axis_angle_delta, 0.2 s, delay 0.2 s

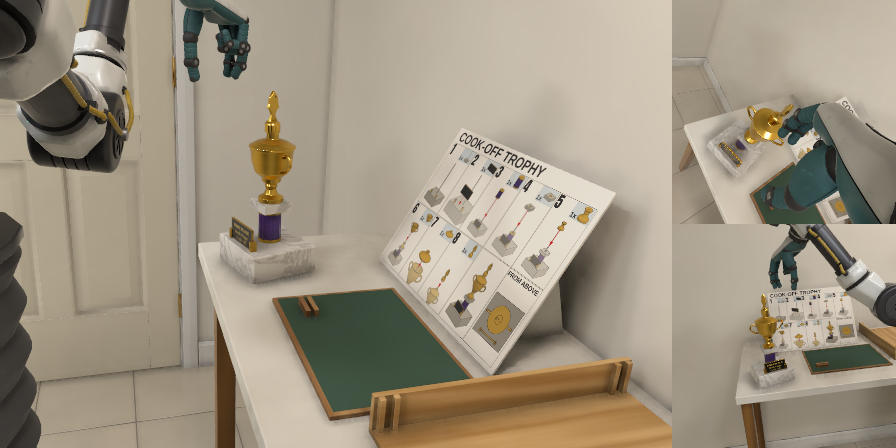R 578 -242 368, 0 -1 -100, 80 -60 0, 60, tips 14 9 125, 24 85 125, 6 84 125, -10 40 66, -22 39 59. Base. Camera -458 -440 498, 94 -1 -34, 1 -100 6

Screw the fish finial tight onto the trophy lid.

done
